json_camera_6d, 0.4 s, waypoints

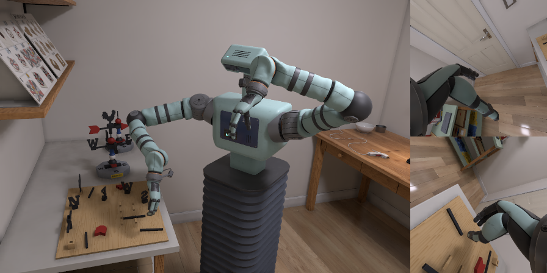R -216 292 1252, -35 89 30, 28 41 -87, 22, tips 13 21 104, 17 56 105, 3 57 105. L 105 -15 944, -4 94 35, 60 -25 75, 81, tips 13 10 103, 18 -89 104, 3 -90 105. Base. Camera 807, 4 -94 -34
{"right": {"position": [-0.216, 0.292, 1.252], "rotation": [0.894, 0.217, 0.392, 0.281, 0.409, -0.868], "gripper": 0.022, "thumb": [0.013, 0.021, 0.104], "index": [0.017, 0.056, 0.105], "middle": [0.003, 0.057, 0.105]}, "left": {"position": [0.105, -0.015, 0.944], "rotation": [-0.796, -0.238, 0.557, 0.605, -0.255, 0.755], "gripper": 0.081, "thumb": [0.013, 0.010, 0.103], "index": [0.018, -0.089, 0.104], "middle": [0.003, -0.090, 0.105]}, "base": [0.000, 0.000, 0.000]}

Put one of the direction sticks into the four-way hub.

{"right": {"position": [-0.215, 0.329, 1.256], "rotation": [0.932, 0.284, 0.226, 0.120, 0.346, -0.931], "gripper": 0.012, "thumb": [0.013, 0.031, 0.102], "index": [0.017, 0.050, 0.103], "middle": [0.003, 0.053, 0.104]}, "left": {"position": [0.105, -0.015, 0.943], "rotation": [-0.796, -0.238, 0.557, 0.605, -0.254, 0.755], "gripper": 0.081, "thumb": [0.013, 0.010, 0.103], "index": [0.018, -0.089, 0.104], "middle": [0.003, -0.090, 0.105]}, "base": [0.000, 0.000, 0.000]}
